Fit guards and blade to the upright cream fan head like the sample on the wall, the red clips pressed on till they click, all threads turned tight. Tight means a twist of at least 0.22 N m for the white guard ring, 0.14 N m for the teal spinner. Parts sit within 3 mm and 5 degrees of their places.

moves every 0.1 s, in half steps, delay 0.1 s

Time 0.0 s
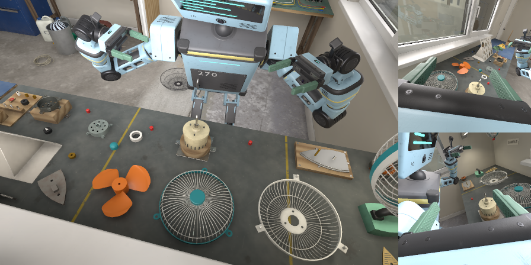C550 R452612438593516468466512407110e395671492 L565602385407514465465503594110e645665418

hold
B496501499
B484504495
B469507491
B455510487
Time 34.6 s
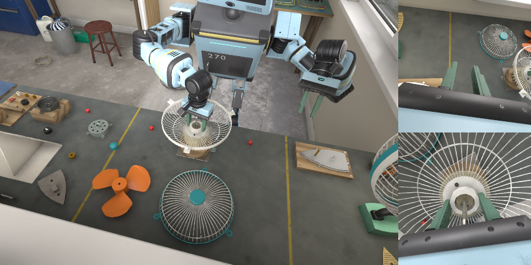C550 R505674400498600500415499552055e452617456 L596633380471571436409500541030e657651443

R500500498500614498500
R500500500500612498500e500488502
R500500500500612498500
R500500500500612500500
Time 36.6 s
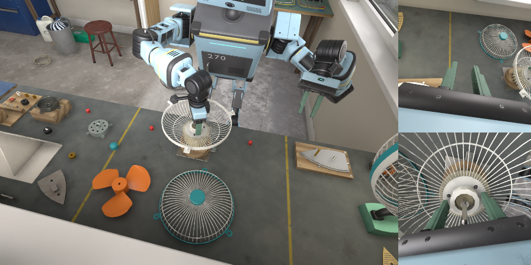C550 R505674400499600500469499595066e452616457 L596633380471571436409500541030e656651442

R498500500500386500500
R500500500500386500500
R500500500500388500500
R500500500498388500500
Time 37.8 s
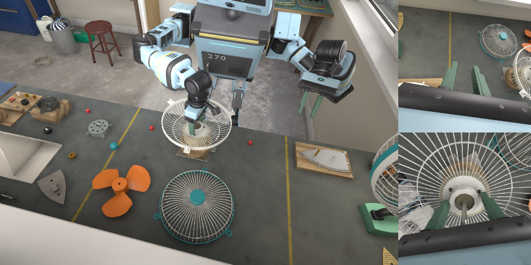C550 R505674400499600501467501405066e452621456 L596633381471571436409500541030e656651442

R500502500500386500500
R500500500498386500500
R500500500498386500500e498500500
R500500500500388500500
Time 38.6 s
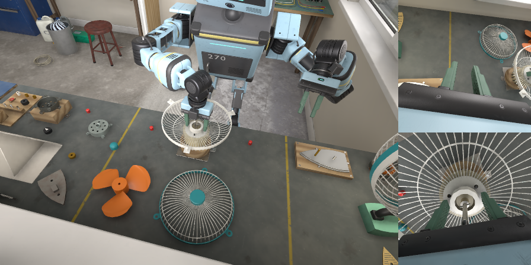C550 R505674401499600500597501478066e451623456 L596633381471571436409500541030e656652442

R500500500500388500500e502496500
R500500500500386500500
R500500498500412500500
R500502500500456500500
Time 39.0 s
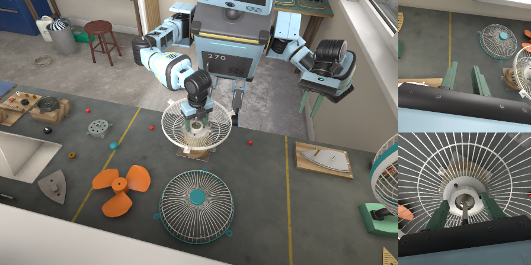C550 R505674400500600501583500555066e451623456 L596633381471571436409500541030e656651442

hold
hold
hold
R500500500500500502483
hold
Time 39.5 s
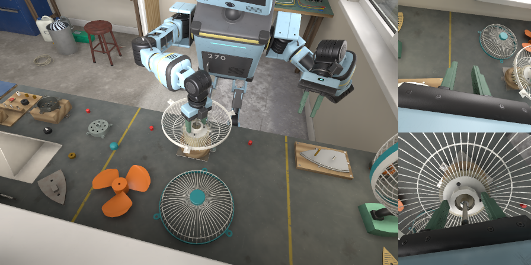C550 R505674400500600501577500564066e452624456 L596633381471571436409500541030e656651442

R500500500
hold
R500500500500526500500
R500500500500570500493
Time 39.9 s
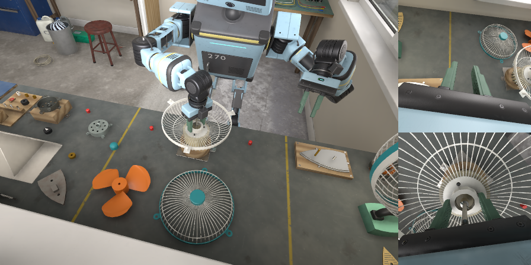C550 R505674401499600501577500564055e452623456 L596633381471571436409500541030e656651442

R500500500500600500504
R500500500500612500500
R500500500500612500500
R500500500500614500500
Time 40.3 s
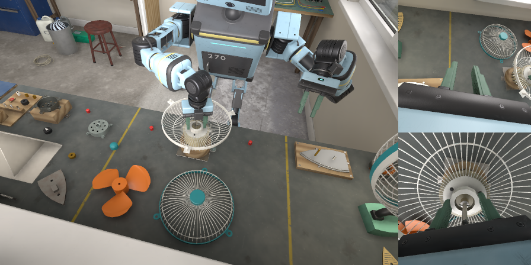C550 R505674401499600501600501506055e452623456 L596633381471571436409500541030e656651442

R500500500500612500500
R500500500500614500500e499488502
R500500500500614500500
R500500500500614500500
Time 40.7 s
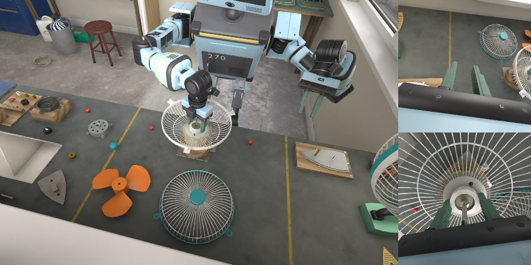C550 R505674401499600501572501430055e452622456 L596633381471571436409500541030e656651442

R500500500500614500500
R502500500500614500500
R502500500500614500500
R502500500500614500500
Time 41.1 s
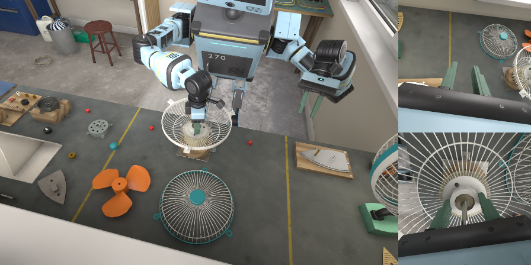C550 R505674400499600501497501400055e452621456 L596633381471571436409500541030e656651442

R502500500500614500500
R502500500500612498500
R502500500500612498500e500490500
R502500500500614500500
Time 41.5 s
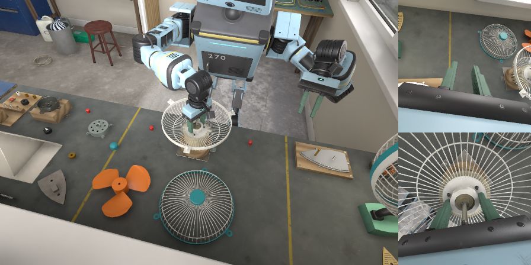C550 R505675400499600500424499435055e452621456 L596633381471571436409500541030e656651442

R502500500500614500500
R502500500500612498500
R502500500500612498500
R502500500500614498500
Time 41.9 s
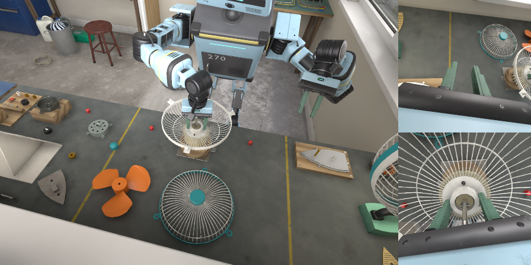C550 R505675400499600500401499513055e452619456 L596633381471571436409500541030e656652442

R501500498500614498500
R501500498500612498500e502486501
R500500498500612498500
R500500500500612498500
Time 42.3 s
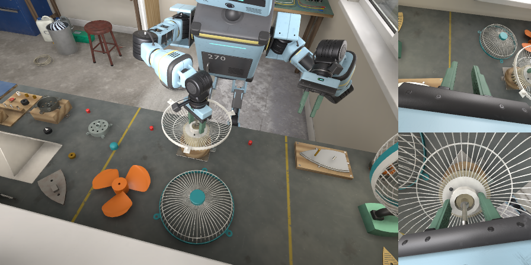C550 R505675400498600501443499582055e453617456 L596633381471571436409500541030e656651442

R500500500500614498500
R500500500500614498500
R500500500500590500500
R500500498500546500500
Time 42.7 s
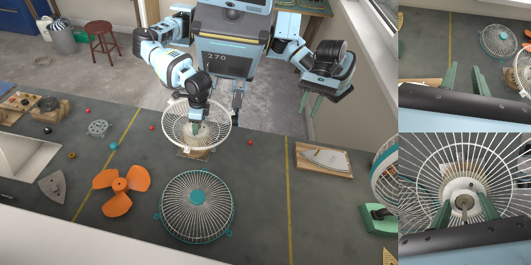C550 R505675400499600501522499598055e453615457 L596633381471571436409500541030e656651442

hold
hold
R500500500500500500511
hold
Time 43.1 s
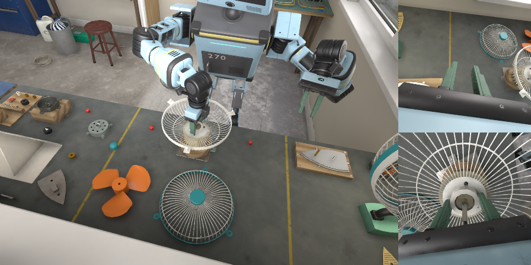C550 R505675401499600501541500591055e453615457 L596633381471571436409500541030e656651442

R500500500
hold
R500500500500492500500
R500500500500456500500
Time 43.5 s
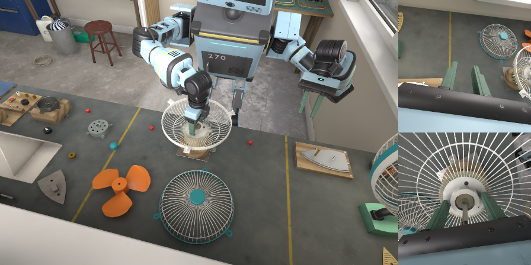C550 R505675400499600501541500591066e453615457 L596633381471571436409500541030e656651442

R500500500500420500500
R500500500500400500500
R500500500500398500500
R500500500500396500500
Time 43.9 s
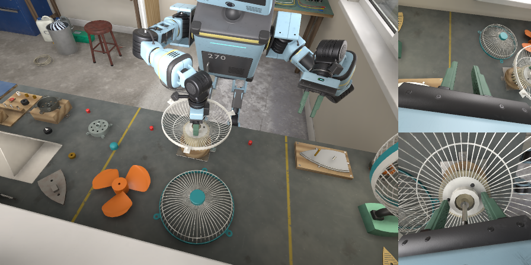C550 R505675400499600501493499600066e452617456 L596633381471571436409500541030e656651442

R500502500500396500500e498504499
R500500500498396500500
R500500500498396500500
R500500500500396500500
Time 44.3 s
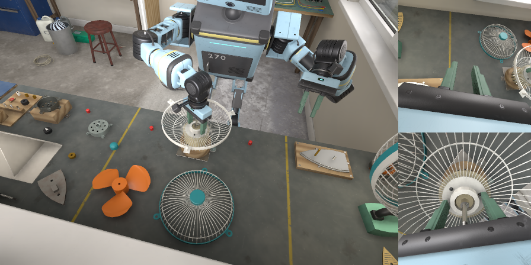C550 R505675400499600501426499567066e452618456 L596633381471571436409500541030e656651443

R500500500500396500500
R500500500500396500500
R498500500500396500500
R498500500500396500500
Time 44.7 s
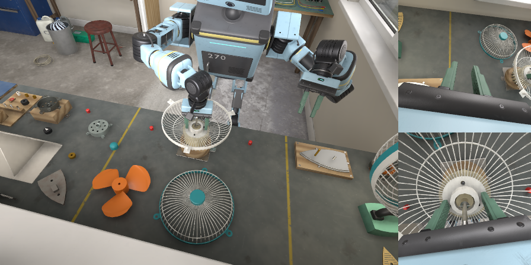C550 R505675400499600500400499497066e452620456 L596633381471571436409500541030e656651443

R500500500500394500500
R502500500500396500500e500502500
R500500500500396500500
R500500500500396500500
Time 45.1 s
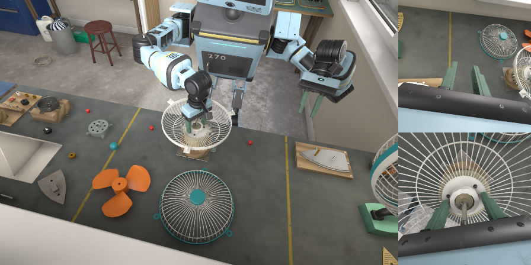C550 R505675400499600501430500428066e452621456 L596633381471571436409500541030e656651442

R500498500500396500500
R500502500500398500500
R500500500500396500500
R500500500500396500500e500500500
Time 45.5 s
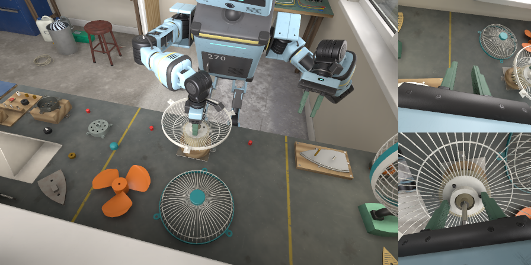C550 R505675401499600501499501400066e452622456 L596633381471571436409500541030e656652442

R500500500500394500500
R500500500500394500500
R500502500500402500500
R500500500500438500500
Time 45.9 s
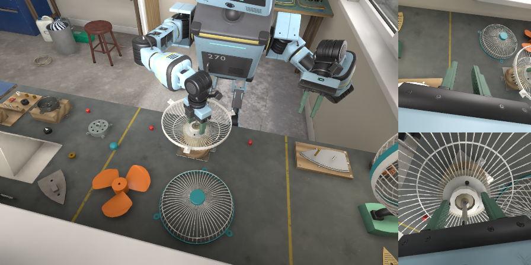C550 R505675401499600501569501428066e452623456 L596633381471571436409500541030e656652442

R500500500500478500500
hold
hold
R500500500500502500483
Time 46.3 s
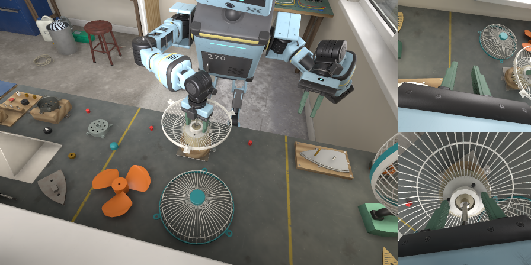C550 R505675401499600501586501449066e452623456 L596633381471571436409500541030e656652442

hold
R500500500500500500500
hold
R498500500500506500500
R500500500500540500493
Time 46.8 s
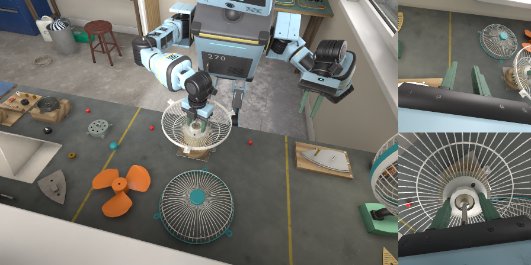C550 R505675400499600501586501449054e452623456 L596633381471571436409500541030e656652442

R500500500500576500504
R500500500500594500500e499492502
R500500500500596500500
R500500500500598500500
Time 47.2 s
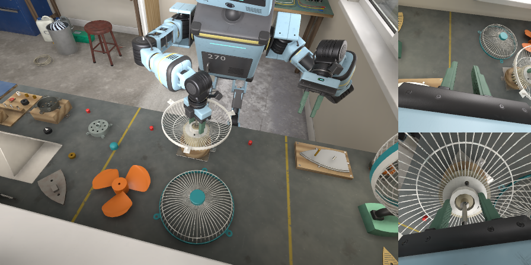C550 R505675400499600501554501416054e452623456 L596633381471571436409500541030e656651442

R500498500500598500500
R500498500500596500500
R500498500500598498500
R500498500500600498500e500490500
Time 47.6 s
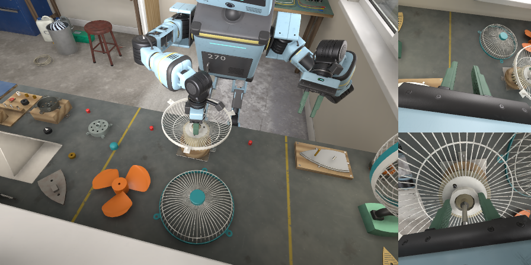C550 R505675400499600500486500401054e452622456 L596634380471571436409500541030e656651442

R500498500500596500500
R502498500500596500500
R502498500500600498500
R500500500500602500500
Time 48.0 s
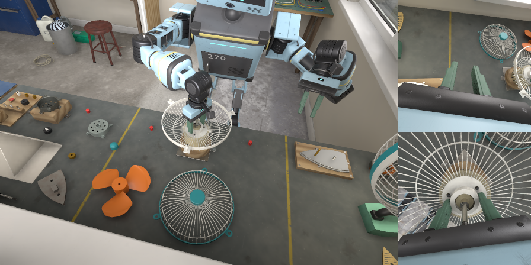C550 R505675400499600500425500434056e452621456 L596633380471571436409500541030e656651442

R500500500500594500500
R500500502502562500500
hold
R500500502500508500500
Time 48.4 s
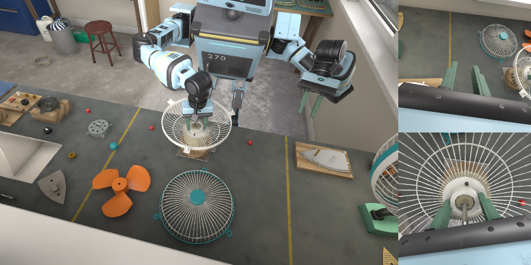C550 R505675400499600500401499488055e452620456 L596633380471571436409500541030e656651442

hold
hold
R502500500502504500524
hold
